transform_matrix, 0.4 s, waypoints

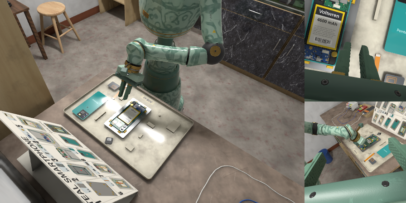R 405 -69 436, 4 95 -30, 99 -7 -10, 110. L 435 333 70, 44 20 -87, 41 -91 0, 17. Camera 662 890 748, -36 -53 -77, -86 50 6
right matrix: 0.120 0.992 0.035 0.405 0.290 -0.069 0.955 -0.069 0.950 -0.104 -0.296 0.436; gripper: 0.110
left matrix: 0.796 0.414 0.443 0.435 0.363 -0.910 0.198 0.333 0.485 0.003 -0.874 0.070; gripper: 0.017

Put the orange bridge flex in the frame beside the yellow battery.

right matrix: 0.119 0.992 0.035 0.405 0.290 -0.069 0.955 -0.069 0.950 -0.104 -0.295 0.436
left matrix: 0.788 0.438 0.432 0.420 0.385 -0.899 0.209 0.258 0.480 0.001 -0.877 0.053
